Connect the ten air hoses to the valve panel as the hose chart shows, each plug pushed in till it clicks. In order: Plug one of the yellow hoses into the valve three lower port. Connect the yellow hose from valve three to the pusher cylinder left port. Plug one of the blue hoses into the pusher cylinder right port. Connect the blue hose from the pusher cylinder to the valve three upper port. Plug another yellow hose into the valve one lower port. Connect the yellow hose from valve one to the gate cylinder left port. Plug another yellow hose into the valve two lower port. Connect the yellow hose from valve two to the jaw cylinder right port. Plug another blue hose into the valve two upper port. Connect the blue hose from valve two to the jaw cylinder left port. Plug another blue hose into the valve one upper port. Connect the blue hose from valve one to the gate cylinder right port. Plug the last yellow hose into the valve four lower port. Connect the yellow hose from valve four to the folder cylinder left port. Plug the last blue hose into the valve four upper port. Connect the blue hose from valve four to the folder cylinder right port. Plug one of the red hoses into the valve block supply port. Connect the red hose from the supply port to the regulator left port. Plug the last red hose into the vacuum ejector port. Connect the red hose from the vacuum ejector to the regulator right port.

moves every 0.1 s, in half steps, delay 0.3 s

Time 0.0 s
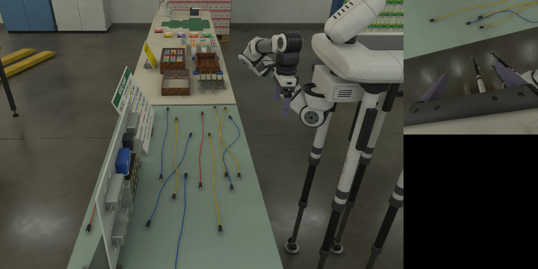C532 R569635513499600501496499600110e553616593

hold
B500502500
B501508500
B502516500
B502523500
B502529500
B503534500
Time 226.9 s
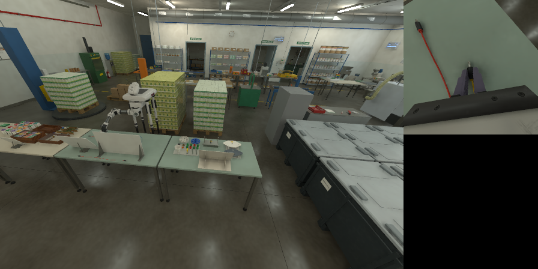C533 R110824727448582524542500591012e143755800

R524412496500466500500e506446542
R526404495500464500500e510444545
R527404493499464498500e512446540
R529406492500464500500e514450540
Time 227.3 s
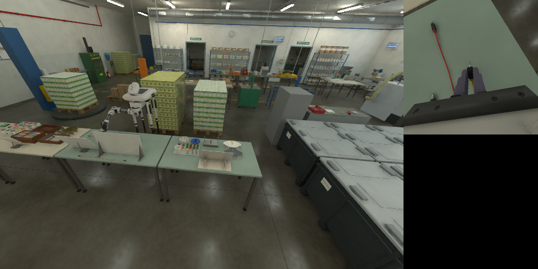C533 R114810727444582513524500597012e144745807

R530412489500464500500e514456535
R537422479500464500500e514464521
R544434463500464500500e503492503
R552448448500464500500e493516486
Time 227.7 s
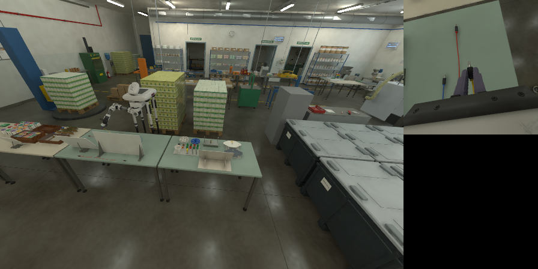C533 R121789725442582497496500600012e147734816

R559460439500464500500
R564468433500464500500
R566470428500464500500
R566470428500462500500e505490454
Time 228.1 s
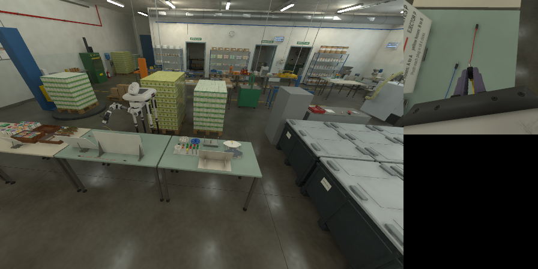C533 R134776713446582480465500594012e147734813

R568470428498462501500e506490456
R569470429497464499500e506494451
R568470428499464498500e507496449
R566472428500462500500e509498446
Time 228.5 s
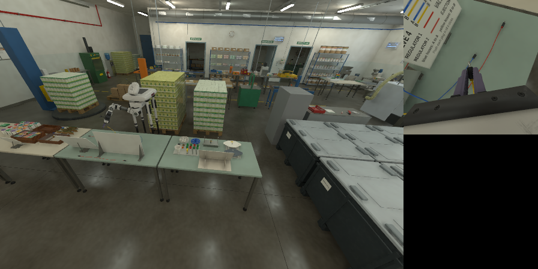C533 R147770699452581467443499582012e147732803

R566470428500462500500e511498445
R569470429500464500500e512498445
R569472429498464501500e516500442
R569472429497464499500e518500443
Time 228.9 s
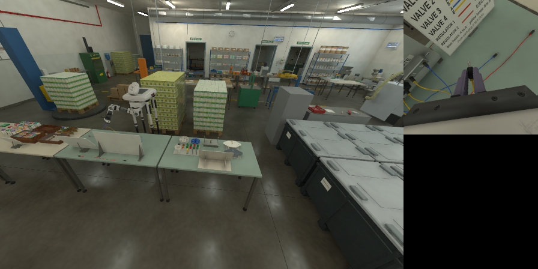C533 R162764683463582456423499563012e150731791

R569470429499462498500
R570470429500462500500
R572472428498464501500
R577476429498466501500e534500435
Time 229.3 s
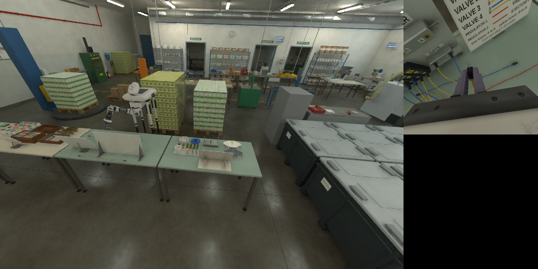C533 R179756665479582446407500536012e154731778

R582484431500468500500e540498433
R585502439500480500500e543504434
R578524445499490498500e540510439
R546538450
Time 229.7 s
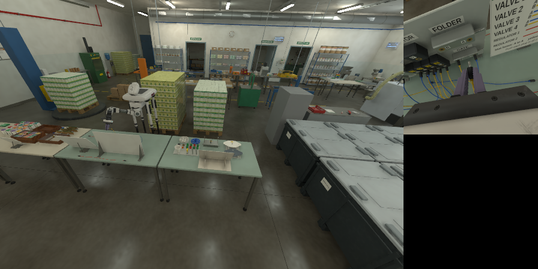C533 R194752651491582443401500514012e161732762

R515540459
R502524476498500501500
hold
hold
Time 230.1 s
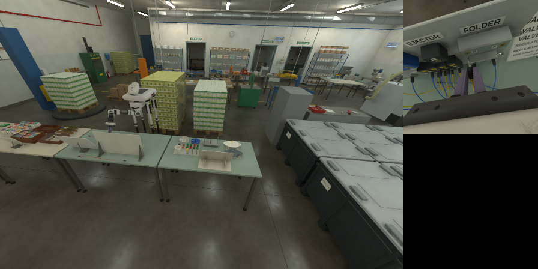C533 R205759640495582442400500510012e168735752

R499500503
hold
R499500496
R499498490
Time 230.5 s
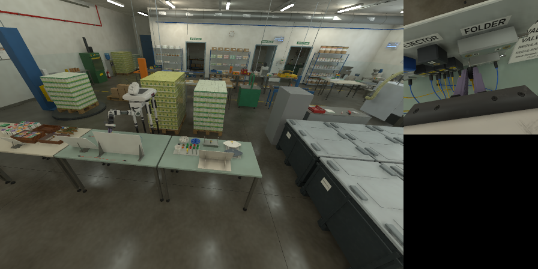C533 R205759640494581442400500510012e169736751

R498498484498500501500
R497500478
R497500478
hold
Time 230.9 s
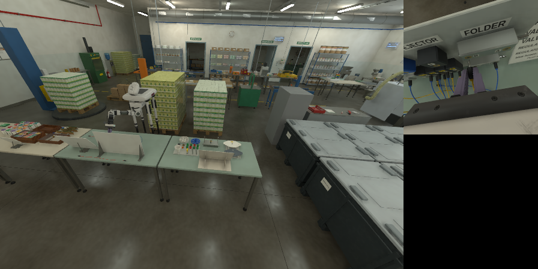C533 R204759637494581441400500510012e170736750

R501500496
hold
hold
R497500486
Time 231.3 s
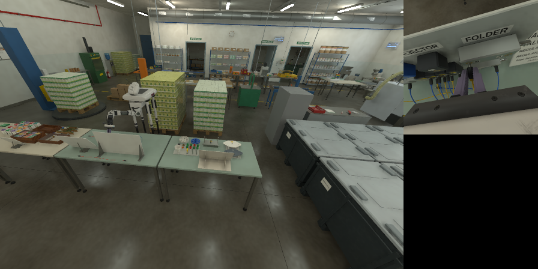C533 R204759635494581442400500510012e171737748

R498500477
R498502475496502499500e510498492
R497502473492502501500
R498502475490500501500
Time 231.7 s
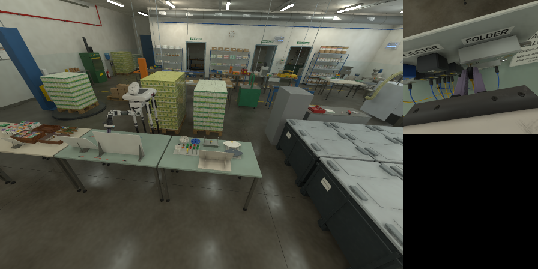C533 R204759634494581442400500510012e173737747

R498502475
hold
hold
R499502490494500500500
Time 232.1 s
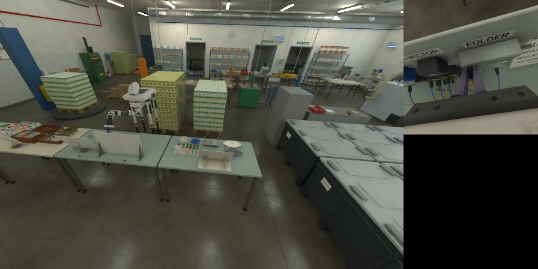C533 R204759633494581441401500510012e173736746

R499502504496500499500
R500500506
R500500506500500500500
R501500504
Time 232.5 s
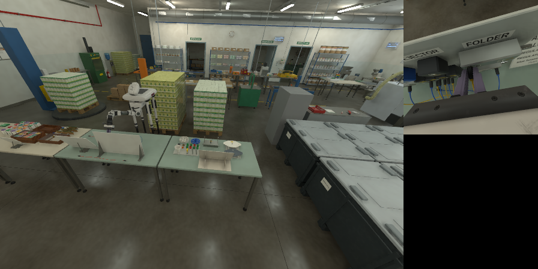C533 R204759633494580440401500510012e172737747

hold
R500500500500500500500
hold
hold
hold
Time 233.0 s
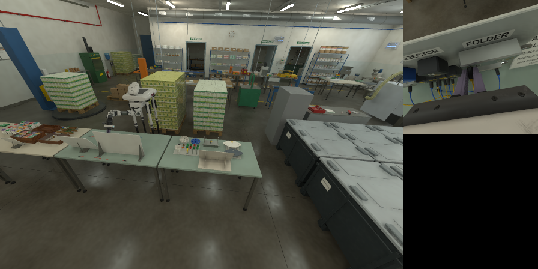C533 R204759633494579440401500510012e172737747

R499500503500500500512
hold
hold
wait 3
R500498500
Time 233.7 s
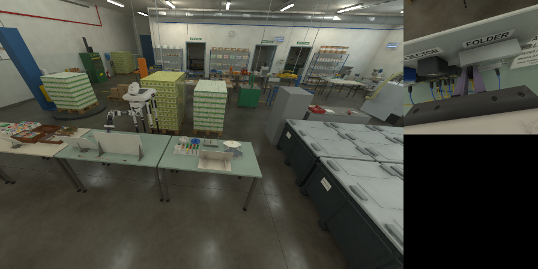C533 R204759633494579440401500510024e172737748

R501484515502502499500
R499464532502504499500
R484456550501514502500
R469460562501526502500
R457478559502534499500
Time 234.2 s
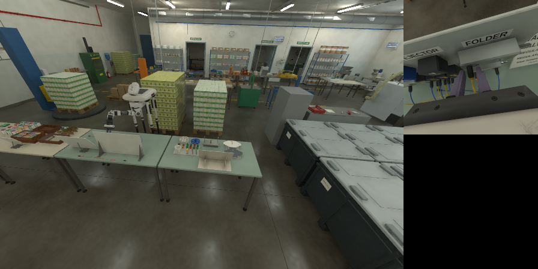C533 R204757635494580440401500511024e171735749

R449498549502536499500e478502527
R447514542500538500500
R444526539500538500500
R444530539502538499500
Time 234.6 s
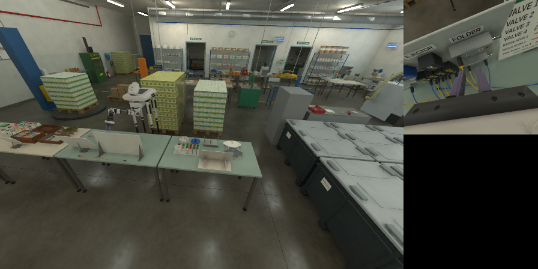C533 R197750648482580443405500531024e166731757

R443534537502536499500
R442536535503536501500e486500522
R443538537503536501500e488500519
R441538538500538500500e487504517
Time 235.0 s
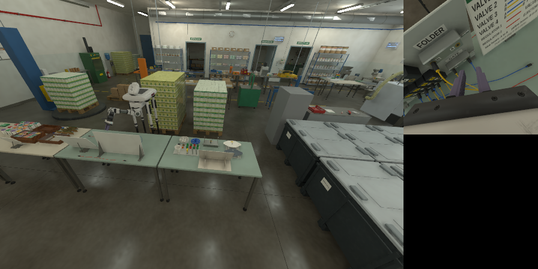C533 R184756656467580451417501556024e161733762

R442540535500538500500e488508515
R442540535502536499500e489510512
R442540535502536499500e489510512
R441540538500538500500
